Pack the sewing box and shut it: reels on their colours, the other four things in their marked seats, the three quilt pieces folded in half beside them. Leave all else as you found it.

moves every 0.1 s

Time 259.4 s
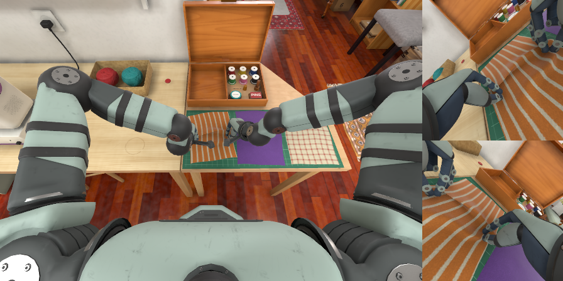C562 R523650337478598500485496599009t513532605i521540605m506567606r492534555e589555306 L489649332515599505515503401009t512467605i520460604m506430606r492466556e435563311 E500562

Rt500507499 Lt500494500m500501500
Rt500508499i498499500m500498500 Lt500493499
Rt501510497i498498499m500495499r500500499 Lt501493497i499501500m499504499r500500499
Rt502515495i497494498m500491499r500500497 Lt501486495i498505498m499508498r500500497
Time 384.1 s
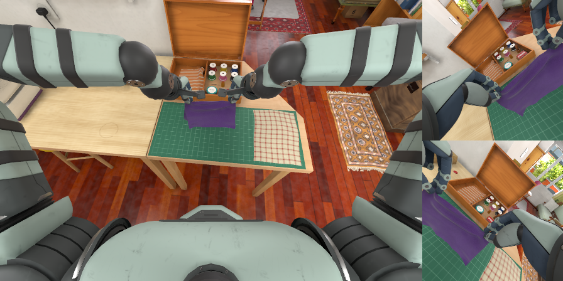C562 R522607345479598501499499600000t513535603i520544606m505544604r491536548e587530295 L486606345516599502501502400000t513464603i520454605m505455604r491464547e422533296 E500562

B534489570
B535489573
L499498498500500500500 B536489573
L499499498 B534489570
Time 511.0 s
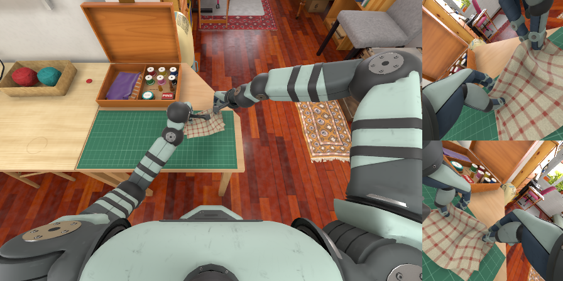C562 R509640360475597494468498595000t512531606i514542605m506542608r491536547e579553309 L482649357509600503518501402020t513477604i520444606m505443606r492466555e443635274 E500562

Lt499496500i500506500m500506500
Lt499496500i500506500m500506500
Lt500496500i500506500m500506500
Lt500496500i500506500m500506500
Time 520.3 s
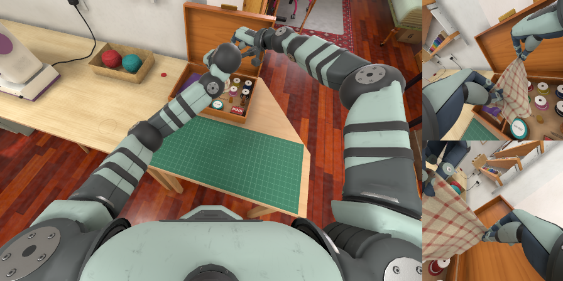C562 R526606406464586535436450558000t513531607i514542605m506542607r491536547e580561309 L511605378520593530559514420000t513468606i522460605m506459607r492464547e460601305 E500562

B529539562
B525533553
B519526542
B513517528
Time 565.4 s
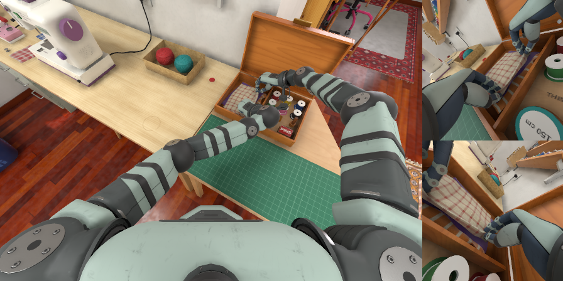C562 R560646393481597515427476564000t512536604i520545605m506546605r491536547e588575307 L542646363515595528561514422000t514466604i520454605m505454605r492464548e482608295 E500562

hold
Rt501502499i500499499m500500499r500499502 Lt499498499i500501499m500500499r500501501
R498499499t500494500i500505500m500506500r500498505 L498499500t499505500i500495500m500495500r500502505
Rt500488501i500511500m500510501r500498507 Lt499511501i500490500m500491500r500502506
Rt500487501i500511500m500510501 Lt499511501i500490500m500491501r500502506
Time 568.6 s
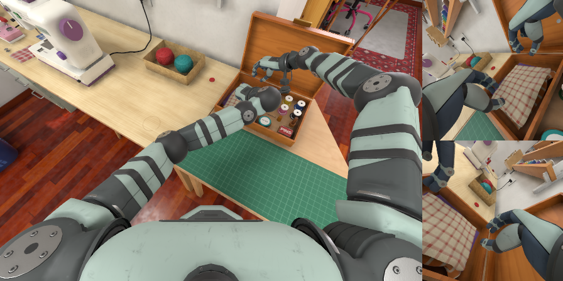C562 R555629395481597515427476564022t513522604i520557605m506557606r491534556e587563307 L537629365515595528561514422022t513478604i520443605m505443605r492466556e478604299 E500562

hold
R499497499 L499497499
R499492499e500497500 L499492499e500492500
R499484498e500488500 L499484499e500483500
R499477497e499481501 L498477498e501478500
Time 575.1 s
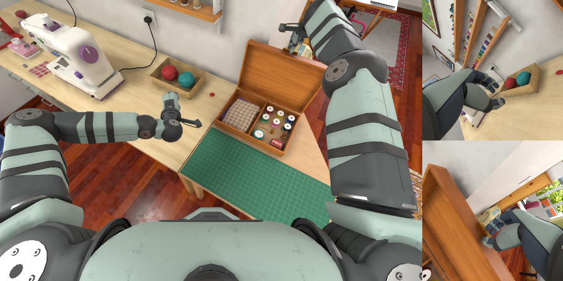C562 R583607408501600503528497596013t513527604i520554605m505552605r491534555e568555311 L470631363494582557521557421022t513478604i520443605m505443605r492466556e409580298 E500562

Rm500501500
hold
Rt500499500
Rt500503499m500499500
Rt500506499i500496500m500496500
Rt500505500
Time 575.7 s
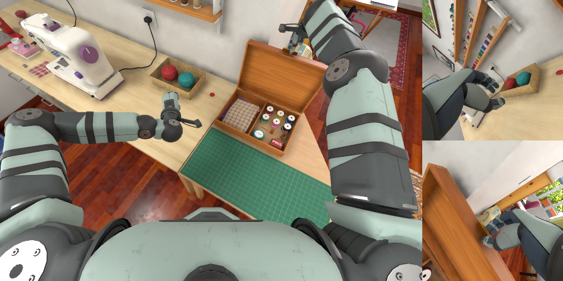C562 R583607408501600503528497596012t513528604i520553605m505552605r491534556e568555311 L470631363494582557521557421022t513478604i520443605m505443605r492466556e409580298 E500562

Ri500496500m500495500
R500500497t500503500i500501500m500495500
Rt500499500m500495500
Rm500495500
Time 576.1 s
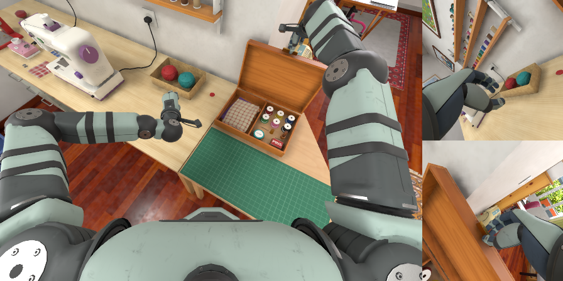C562 R583607408501600503528497596008t513529605i520552605m505546606r491534556e568555311 L470631363494582557521557421022t513478604i520443605m505443605r492466556e409580298 E500562

Rt500504499i500498500m500499499
Rt501509497i499495499m500498498r500500498
Rt501511497m500498498
Rt501509497m500497498r500500497
Rt500508498m500496498
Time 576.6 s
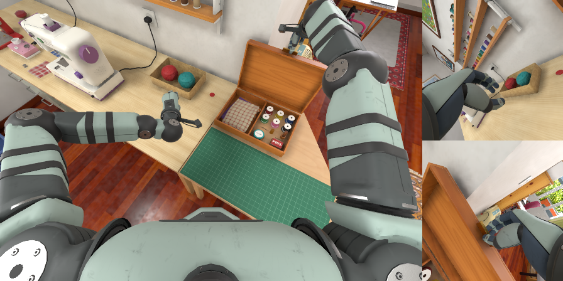C562 R583607408501600503528497596005t513531604i519550605m506547605r492534553e568555311 L470631363494582558521557421022t513478604i520443605m505443605r492466556e409580298 E500562

Rr500500498
Ri500496499m499496498r500500498
Rr500500498
Rt500509497r500500498
R500499497r500500498
Rr500501498
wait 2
Rr500501498
hold
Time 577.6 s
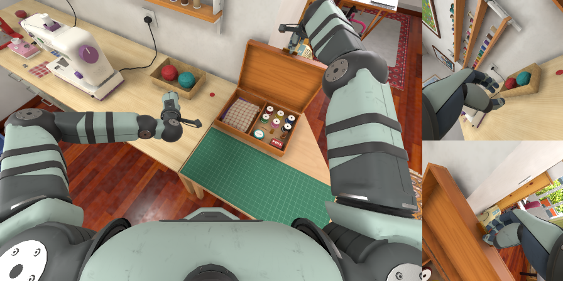C562 R583607408501600503528497596004t513531604i520550605m505547605r491535548e568555311 L470631363494582557521557421022t513478604i520443605m505443605r492466556e409580298 E500562

R500499498
hold
hold
R500500494502500500500
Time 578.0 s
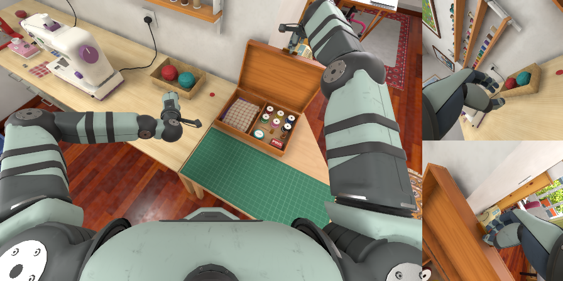C562 R583607408501600503528497596004t513531604i520550605m505546605r491536547e568556311 L470631363494582558521557421022t513478604i520443605m505443605r492466556e409580298 E500562

R498499490504498499500
R494497485505496498500
R491497480506495498500
R489497477507495499500
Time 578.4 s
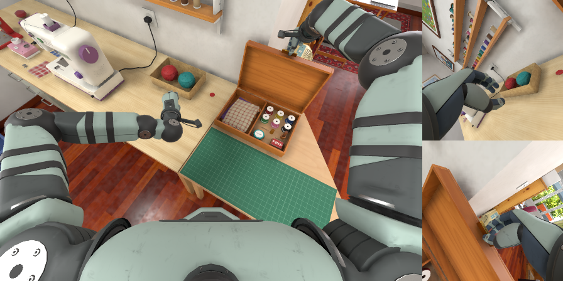C562 R581606404503599510523490597004t513532604i520551605m505547605r491536547e578543305 L470631362494582557521557421022t513478604i520443605m505443605r492466556e409580298 E500562

R488498476508495499500e525482483 L500499498
R488499476508495498500t499508497i499494498e523487484
R488500476508494498500
R488501477508495499500
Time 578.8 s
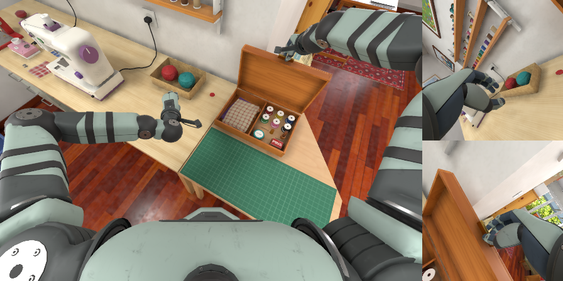C562 R576606395504597523515477596004t514532604i520552606m505546605r491536547e589536297 L470631362494582557521557421022t513478604i520443605m505443605r492466556e409580298 E500562

R488502477508495499500
R488503477508495499500
R488503477509496499500
R488504477509496500500
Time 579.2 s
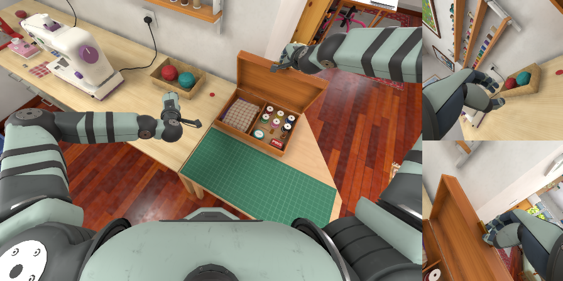C562 R571607386504594535509465593004t514532604i520552606m505546604r491536547e595533292 L470631363494582557521557421022t513478604i520443605m505443605r492466556e409580298 E500562

R488505477509496500500t497508497m500498500
R488505477508497500500
R488506478507498500500
R489506480507498500500
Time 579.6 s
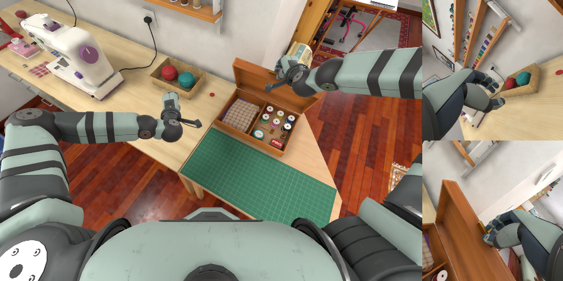C562 R565610377502589546505454588005t514531604i520552606m505546605r491536547e599534289 L470631362494582557521557421022t513478604i520443605m505443605r492466556e409580298 E500562

R491506482506498500500
R493504486504498500500
R495503489503499500500
R497501493
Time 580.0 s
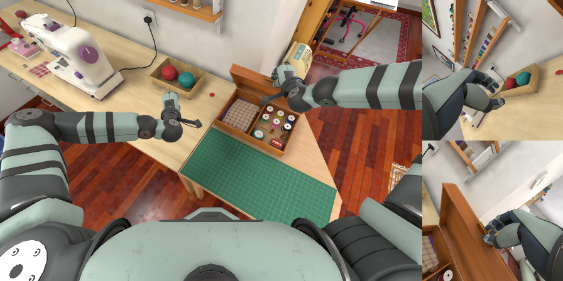C562 R562613372501585553503447585005t514531604i520551605m505546605r491536547e600535289 L469631362494582557521557421022t513478604i520443605m505443605r492466556e409580298 E500562

Rt496509497
hold
hold
R498500498501499499500t498505499i499497499m500499500
R496501497t501500500i500499500m500499500
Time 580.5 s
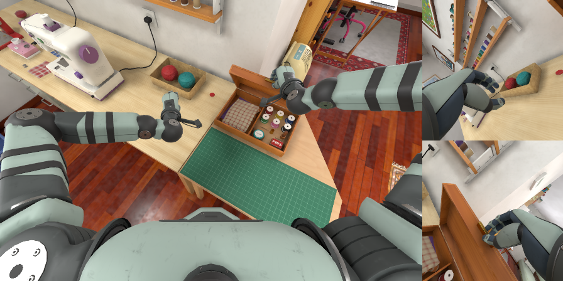C562 R562613371502585553502447585005t513531605i520551605m505546605r491536547e600536290 L469631362494582557521557421022t513478604i520443605m505443605r492466556e409580298 E500562

R495502495502499500500i500501500m500501500
R494504495503499500500t500500499
R493506494504499500500t500500499i500502500m500502500
R493508492504499500500i500502500m500502500e498509507
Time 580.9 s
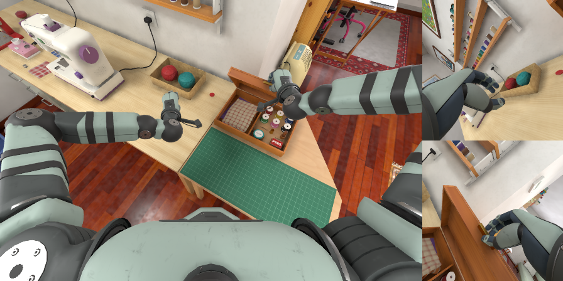C562 R560615370501582557501443582008t514529604i520553606m505547605r491536547e599537292 L469631363494582558521557421022t513478604i520443605m505443605r492466556e409580299 E500562

R492510488505500500500t500495500i500505500m500506500
R492511486505500500500t499491500i500508500m500511500r500499504
R492513485505500500500t499489500i500508500m500513500r500498505
R493513486505500500500i500505500r500498506
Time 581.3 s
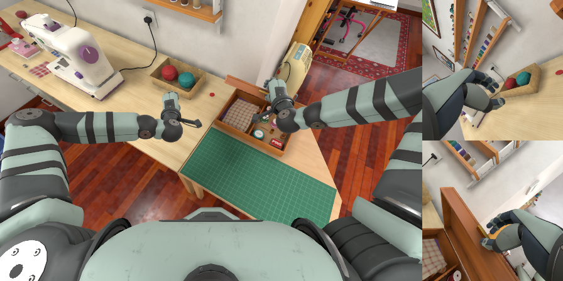C562 R556620365501578562501438578025t513520604i520560606m505557605r492535550e594539297 L469631363494582558521557421022t513478604i520443605m505443605r492466556e409580299 E500562

R493514486504500500500t499495500i500501500m500504500r500499505
R494514487504500500500i500499500
R495512488503500500500t499500500
R495510490503500500500
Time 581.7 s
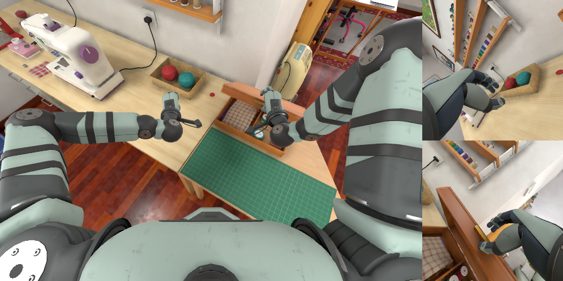C562 R554626360501575566501434575033t513515605i520561606m505561605r492533555e570540306 L470631363494582557522557421022t513478604i520443605m505443605r492466556e410580298 E500562

R497508492t499502500r500500501
R498506494502500500500t500503500
R500503496t500504500
hold
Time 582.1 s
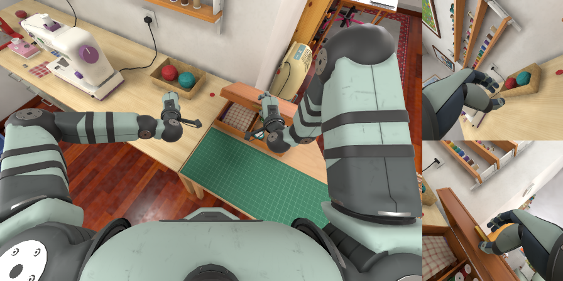C562 R552628358501573568501432573033t512516605i520561606m505561605r492533556e558543308 L470631363494582557522557421022t513478604i520443605m505443605r492466556e410580298 E500562

Rt500504499
hold
R501500498t500504499
R499501497t500504500
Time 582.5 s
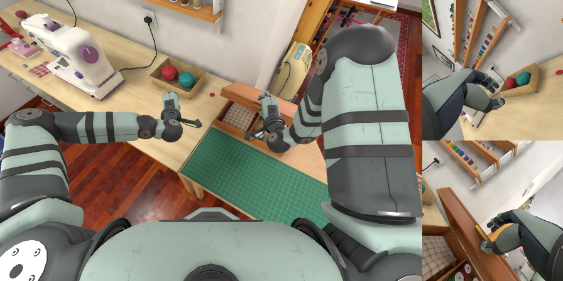C562 R553629358501573568501432573031t512517604i520561606m505561605r492533556e558543308 L470631363494582557521557421022t513478604i520443605m505443605r492466556e410580298 E500562

R498503495501500500500
R497507493
R496511492502500500500t501503500
R496514491502500500500
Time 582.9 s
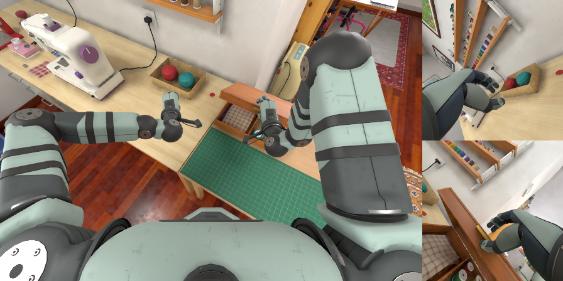C562 R551632356501572569501431572029t512519605i520561606m505561605r492533556e552547310 L470631363494582558521557421022t513478604i520443605m505443605r492466556e410580299 E500562

R496516490502500500500
R496518490502500500500t500501500
R497518491502500500500t500501499
R497518492502501500500t500500499
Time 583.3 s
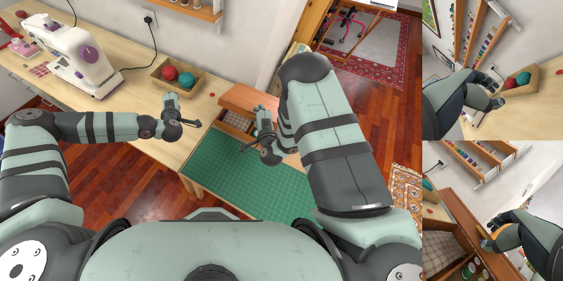C562 R549639352501570571501429570029t513519605i520561606m505561605r492533556e546557311 L470631363494582557522557421022t513478604i520443605m505443605r492466556e410580298 E500562

R497518492
R498518493501500500500
R498518493502500500500
R498518494t499501500
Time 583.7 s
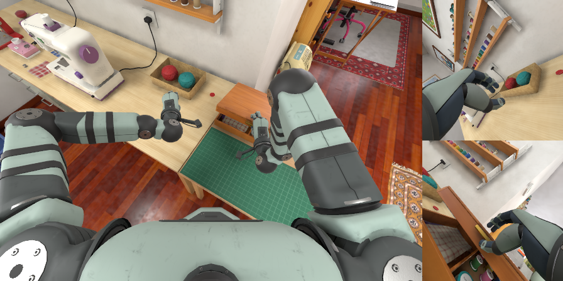C562 R548647349501568573501427568030t513518604i520561606m505561605r492533556e545566312 L470631363494582557521557421022t513478604i520443605m505443605r492466556e410580298 E500562

R498517495
R499515496
R500514497501500500500
R500513497
